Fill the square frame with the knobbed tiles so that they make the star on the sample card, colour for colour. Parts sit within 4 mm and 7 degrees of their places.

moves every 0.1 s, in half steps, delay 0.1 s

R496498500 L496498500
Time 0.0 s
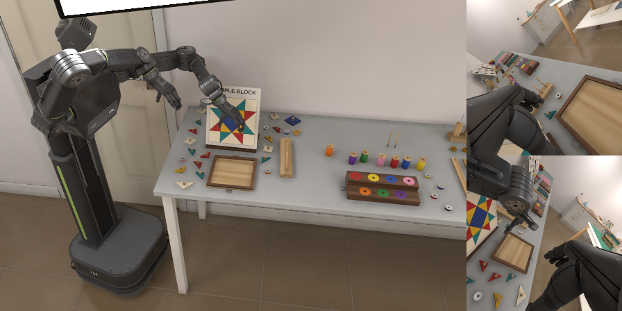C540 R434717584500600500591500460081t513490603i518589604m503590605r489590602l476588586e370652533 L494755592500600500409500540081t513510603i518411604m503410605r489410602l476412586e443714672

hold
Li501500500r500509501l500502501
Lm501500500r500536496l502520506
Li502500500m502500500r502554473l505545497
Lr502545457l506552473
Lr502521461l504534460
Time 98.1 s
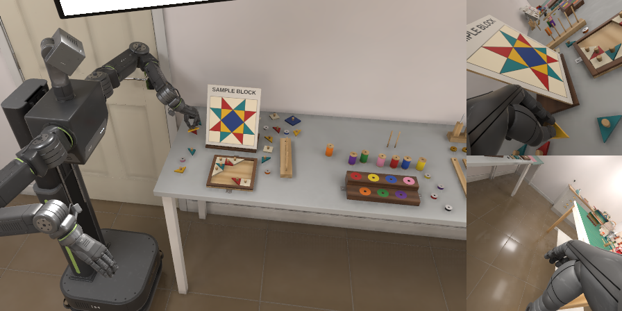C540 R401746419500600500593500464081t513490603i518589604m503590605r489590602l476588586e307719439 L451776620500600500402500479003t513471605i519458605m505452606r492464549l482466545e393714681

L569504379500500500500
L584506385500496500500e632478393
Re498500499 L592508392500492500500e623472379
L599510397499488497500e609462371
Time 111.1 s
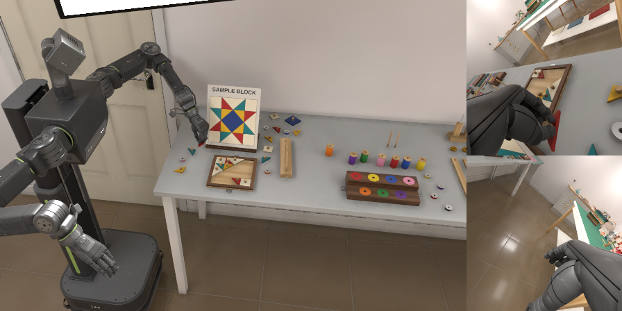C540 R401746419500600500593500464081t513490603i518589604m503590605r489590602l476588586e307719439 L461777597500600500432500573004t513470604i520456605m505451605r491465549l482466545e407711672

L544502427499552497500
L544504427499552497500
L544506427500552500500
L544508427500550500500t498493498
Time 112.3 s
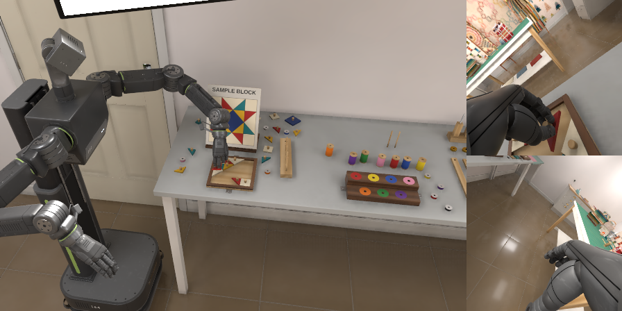C540 R401746419500600500593500464081t513490603i518589604m503590605r489590602l476588586e307719439 L480784565500600500501500600004t512470605i520456604m505451606r491465549l482466545e431723638

hold
hold
hold
L497500501501508498500
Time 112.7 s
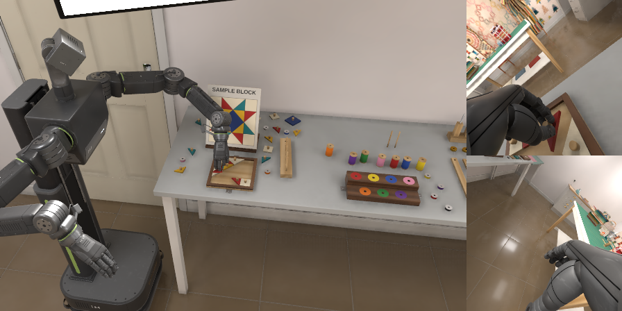C540 R401746419500600500593500464081t513490603i518589604m503590605r489590602l476588586e307719439 L481785565500600500501500600004t512470605i520456604m505451606r491465549l482466545e431724637

L497502501501516498500
L497510503501522498500
L499518504500522500500
L499526504500516500500
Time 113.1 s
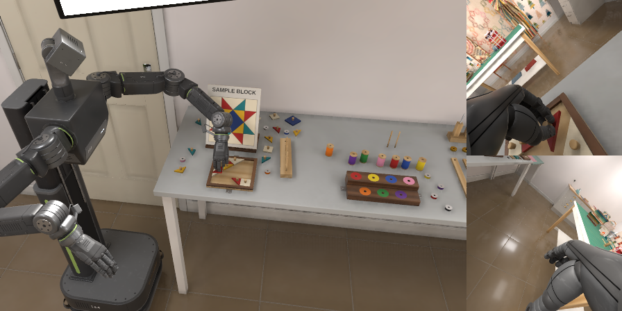C540 R401746419500600500593500464081t513490603i518589604m503590605r489590602l476588586e307719439 L481787565501600500511500599004t512470605i520456604m505451606r491465549l482466545e432725635

L499528504500510500500
L499526502e500510489
L497524503e501508492
L499516502
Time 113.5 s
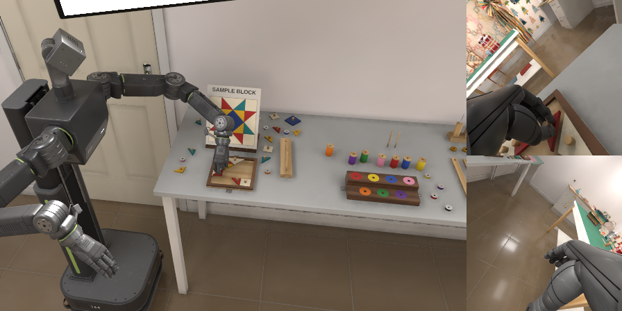C540 R401746419500600500593500464081t513490603i518589604m503590605r489590602l476588586e307719439 L481791565500600500516500599004t512470605i520456604m505451606r491465549l482466545e432728633

L499512504
hold
L496504505
L496502505
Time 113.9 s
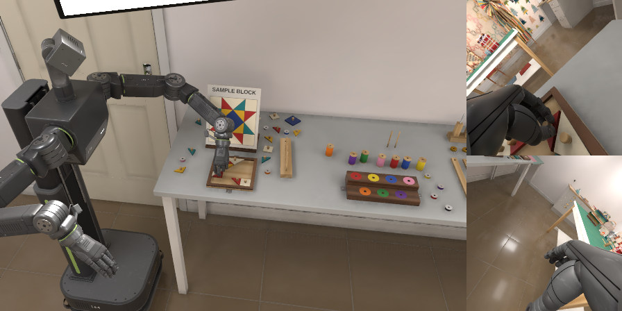C540 R401746419500600500593500464081t513490603i518589604m503590605r489590602l476588586e307719439 L481793565500600500516500599004t512470605i520456604m505451606r491465549l482466545e432729633

L496502505
hold
hold
hold
